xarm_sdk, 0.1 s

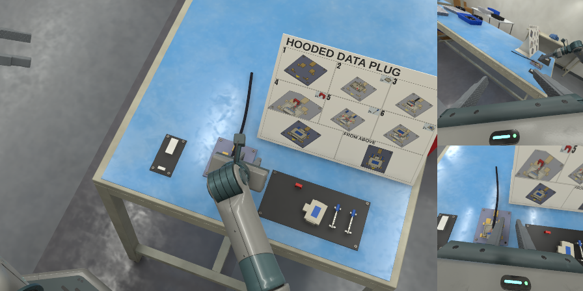R 685 -215 813, 61 18 -77, 29 -96 0, 32. L 532 378 937, 64 -67 -38, -53 -74 43, 128. Base. Camera 140 -539 2102, 36 28 -89, 62 -78 1
right.set_servo_cartesian([685.3, -215.5, 813.2, 180.0, -39.3, 16.9])
right.set_gripper_position(214)
left.set_servo_cartesian([532.3, 378.0, 936.7, 131.3, -55.2, 7.5])
left.set_gripper_position(850)
base.move(0.0, 0.0, 0.0)

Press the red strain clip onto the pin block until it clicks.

right.set_servo_cartesian([706.7, -281.5, 816.2, 180.1, -39.6, 15.7])
right.set_gripper_position(241)
left.set_servo_cartesian([532.3, 377.6, 936.8, 131.4, -55.3, 7.5])
